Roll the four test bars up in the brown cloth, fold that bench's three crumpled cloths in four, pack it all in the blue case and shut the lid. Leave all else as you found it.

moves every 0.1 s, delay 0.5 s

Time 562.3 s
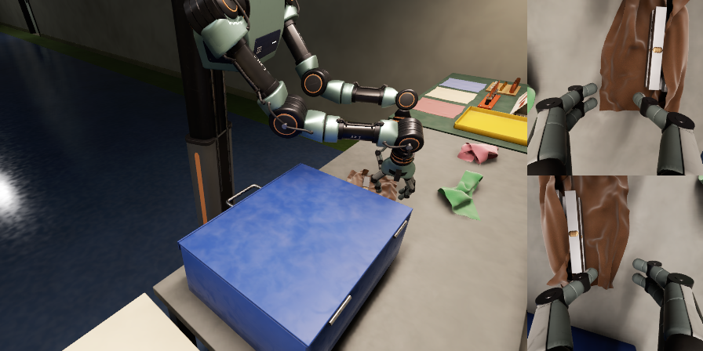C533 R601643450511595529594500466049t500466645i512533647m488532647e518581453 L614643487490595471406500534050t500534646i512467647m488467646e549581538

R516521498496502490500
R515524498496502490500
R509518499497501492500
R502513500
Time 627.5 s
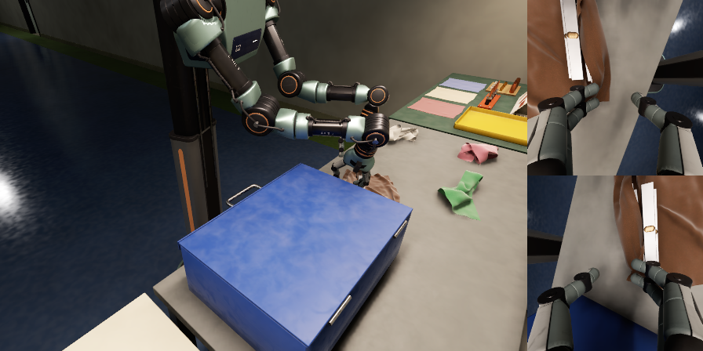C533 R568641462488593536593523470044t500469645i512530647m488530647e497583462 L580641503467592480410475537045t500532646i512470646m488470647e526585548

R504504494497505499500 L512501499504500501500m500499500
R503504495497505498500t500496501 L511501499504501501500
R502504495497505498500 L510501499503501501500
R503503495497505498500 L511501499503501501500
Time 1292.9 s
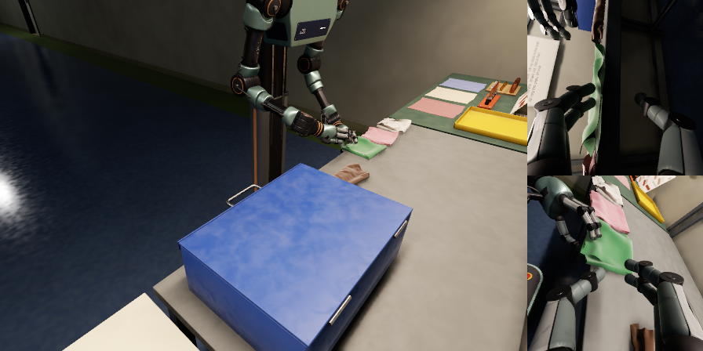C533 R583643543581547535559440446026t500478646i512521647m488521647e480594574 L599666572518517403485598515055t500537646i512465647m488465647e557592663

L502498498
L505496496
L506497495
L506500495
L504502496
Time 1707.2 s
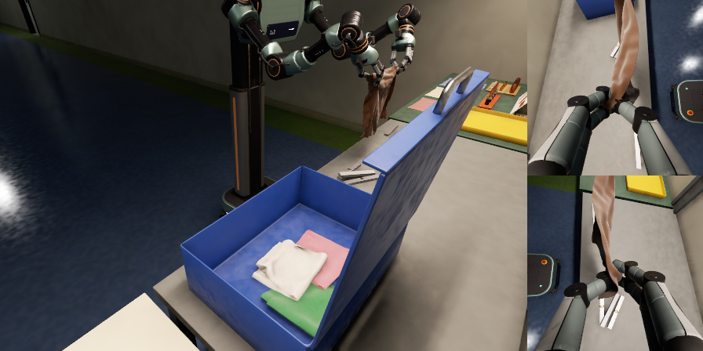C533 R599577532556577529572473436000t500499644i512503647m488503648e515572562 L634578571478578441428528564000t500490640i512503644m488504643e596572652

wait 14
R494503509501500501500 L495503509501501501500
R489507516502500502500 L491507518502501502500
R487509520502500503500 L489508522502500503500
R487508520503500503500 L489508523502500504500
R487508520503499502500 L489508522502500504500
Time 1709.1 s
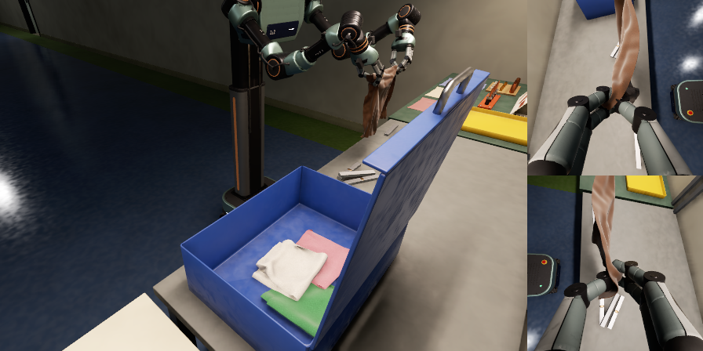C533 R599577532556577529572473436000t500499643i512503647m488503648e515572562 L634578571478578441428528564000t500490640i512503644m488504643e596572652

R487509519503499502500 L489509521502501503500
R488509518503500503500 L489509520502501503500
R487509518503500503500 L489509520503500503500
R487510518503500503500 L490510521503500503500
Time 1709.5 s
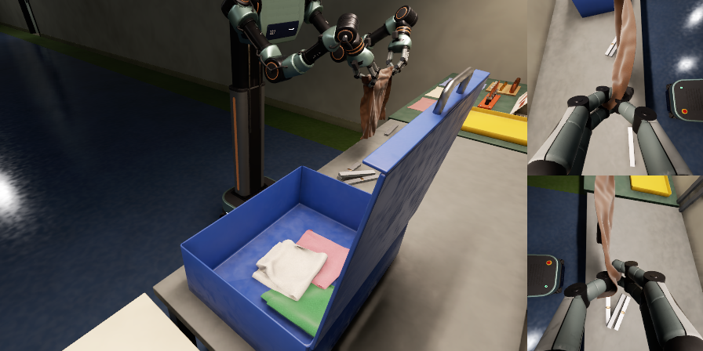C533 R595581538554578531572476435000t500499643i512503647m488503648e513577566 L631581577475578443428524565000t500490640i512503644m488504643e594577657

R487511517503499502500 L489511519502500503500
R488514514503499502500 L489514516501501503500
R489517511502500502500 L490517513501501503500
R489519510502500502500 L491520511501500503500
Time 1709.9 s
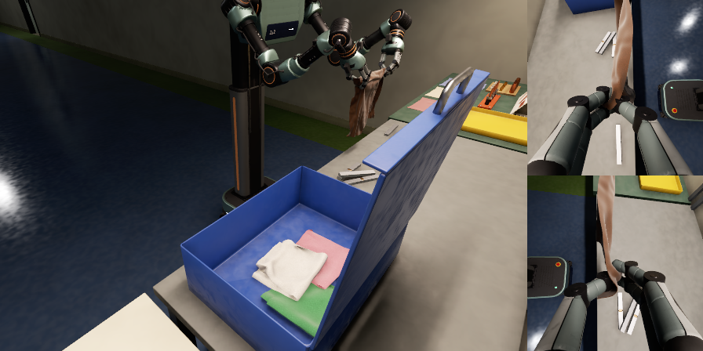C533 R590585546551579535573482434000t500500643i512504647m488503648e510583570 L626585586471579446427518566000t500490640i512503644m488504643e593582663

R489520509502500501500 L490520510501500502500
R488520508502500501500 L490520510501500502500
R488521508502500501500 L491520510501500502500
R491522506 L493522508501500502500
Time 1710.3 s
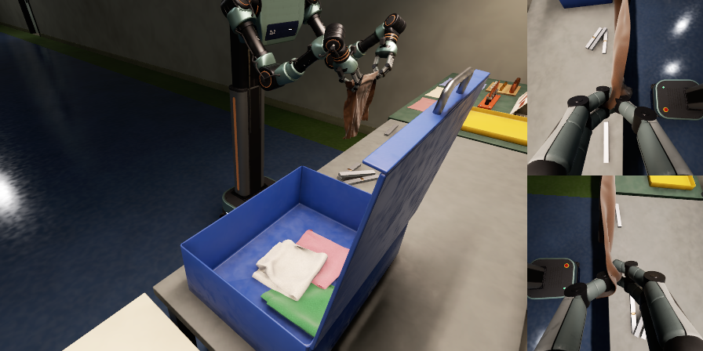C533 R585590552548579538574487434000t500500643i512504647m488503648e506588575 L622590593467579448427514566000t500490640i512503644m488504643e590587669

R494524504501500501500 L495524506
R496525502 L498525503
R497526501 L499526502
R498525500 L499525502501500500500
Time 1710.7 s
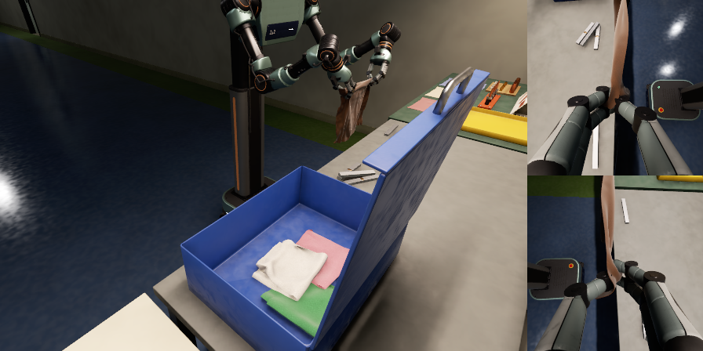C533 R581599556547579540574490433000t500500643i512504647m488503648e500592579 L618599597465578449426510566000t500490640i512503644m488504643e586591675

R498526500 L498526502
R498526501500500500500 L499526502
R497527501 L499527502500500501500
R498526501 L499526502
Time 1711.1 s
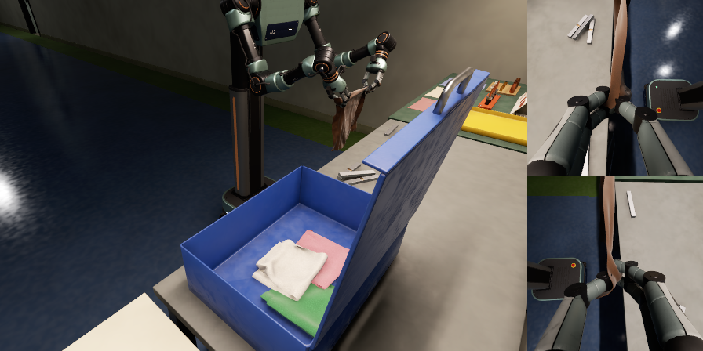C533 R579610557546579541574492433000t500500643i512504647m488503648e496595582 L617610599464578449426509567000t500490640i512503644m488504643e583594678

R498525500500500501500 L499525501
R499523500 L499523501
R499522500 L499522501
R499519500 L500518501
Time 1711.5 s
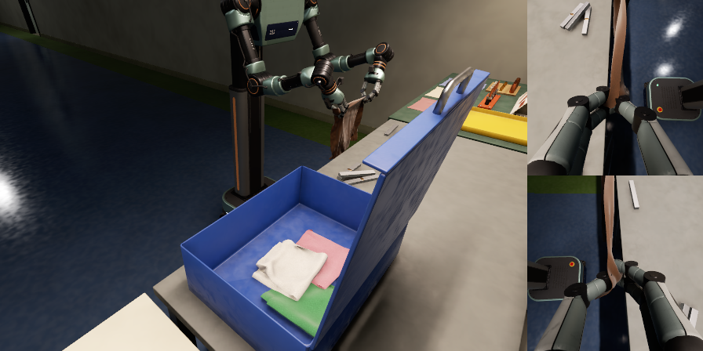C533 R578621557546578542574492433000t500500643i512504647m488503648e494596584 L617621599463579450426508567000t500490640i512503644m488504643e580596680

R500517499 L501516500
R500515499 L501515499
R500514499 L501514499
R500509500 L500509500
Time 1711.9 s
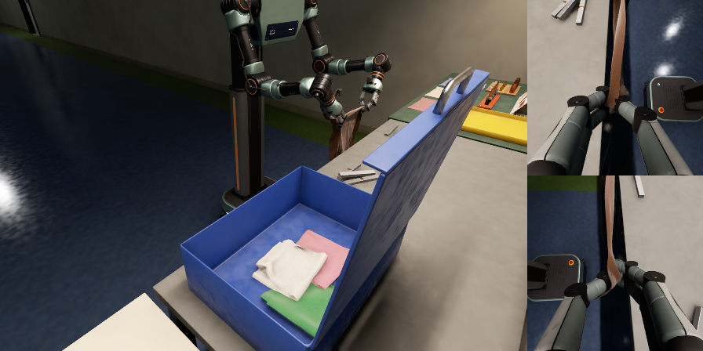C533 R578632557545579542574493433000t500500643i512504647m488503648e493597585 L616632600463578450426507567000t500490640i512503644m488504643e578597680

hold
hold
hold
hold
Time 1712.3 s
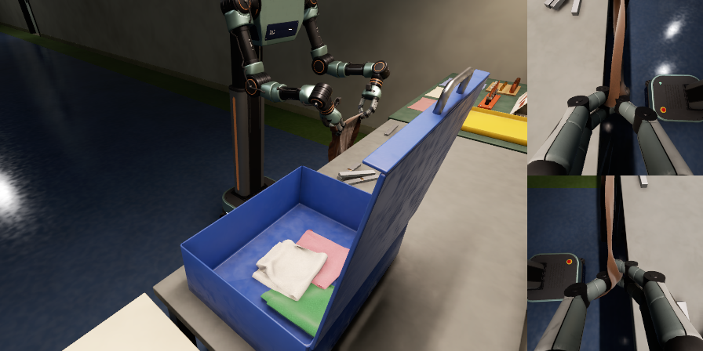C533 R578640557545579542574493433000t500500643i512504647m488503648e493597585 L617640599463578450426507567000t500490640i512503644m488504643e578596680

R499499500
hold
hold
hold
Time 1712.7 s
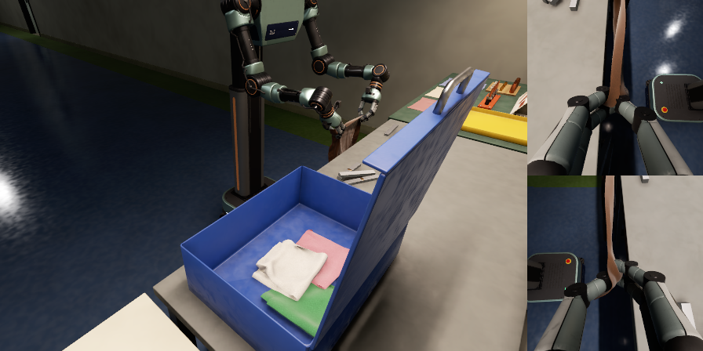C533 R579641557545579542574493433000t500500643i512504647m488503648e493597585 L617641599463578450426507567000t500490640i512503644m488504643e578597680

hold
hold
hold
hold
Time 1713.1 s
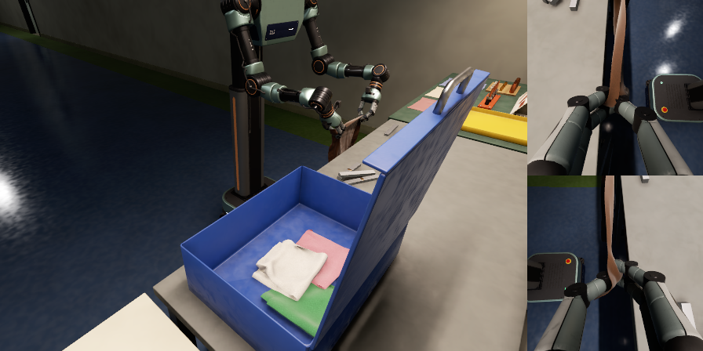C533 R579641556545579542574493433000t500500643i512504647m488503648e493597585 L617642599463578450426507567000t500490640i512503644m488504643e578597680

R504502498 L504502498
R509505496500500499500 L509505496
R512507495 L512507494
R511507495 L512507494500500499500
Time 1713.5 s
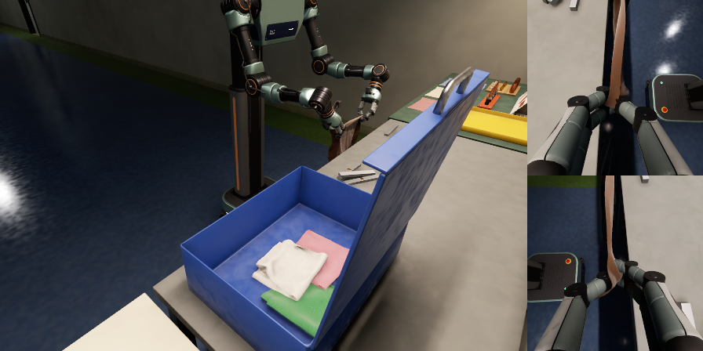C533 R579641556545579542574493433000t500500643i512504647m488503648e493597585 L617641599463578450426507567000t500490640i512503644m488504643e578597680

R511506495 L511506494
R510506495499500499500 L510505494499500499500
R511505494 L510505494499500499500
R511504493498500499500 L511505493499500498500
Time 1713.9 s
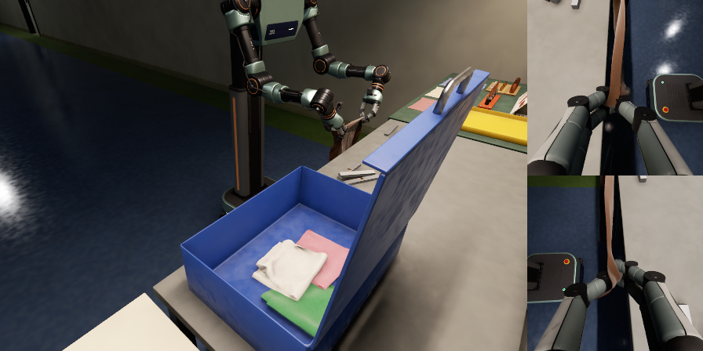C533 R582643555546578542574492433000t500500643i512504647m488503648e495596584 L620644597463578450426507567000t500490640i512503644m488504643e581595677

R512503491498500499500 L511502491499500498500
R512502490498500498500 L511501490499500498500
R511500489497500498500 L512501490499500497500
R511500489497500498500 L512501489498499497500
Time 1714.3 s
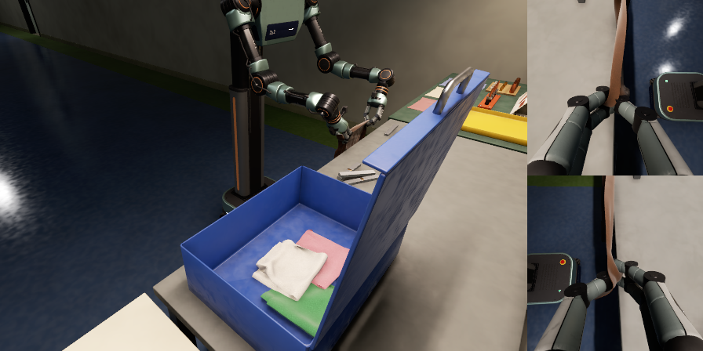C533 R587646552546578542574491433000t500500643i512504647m488503648e500593581 L625647595463578450426508567000t500490640i512503644m488504643e585592674

R512500489497500498500 L512500489498499497500
R511501490 L511500490499500497500
R506500494 L507500494
R501499498499500500500
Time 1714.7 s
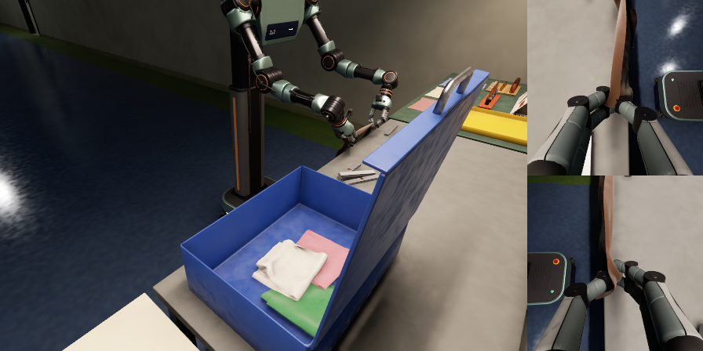C533 R592648548548579539574488434000t500500643i512504647m488503648e505589577 L630648590466579449427512567000t500490640i512503644m488504643e589588669

hold
hold
hold
hold
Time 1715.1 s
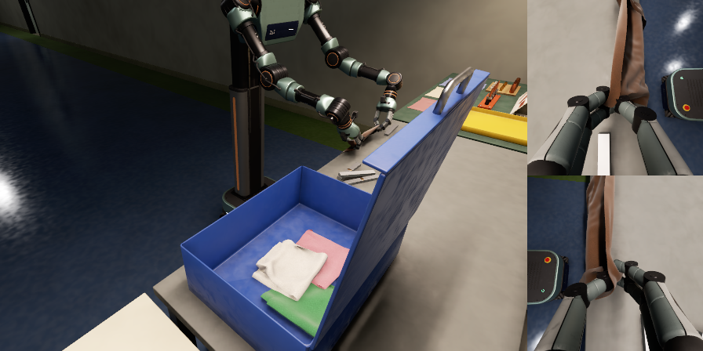C533 R597649544549579538574485434000t500500643i512504647m488503648e509585573 L635649586468579447427515566000t500490640i512503644m488504643e592584665

hold
R500499500 L499499500
R499499500
hold
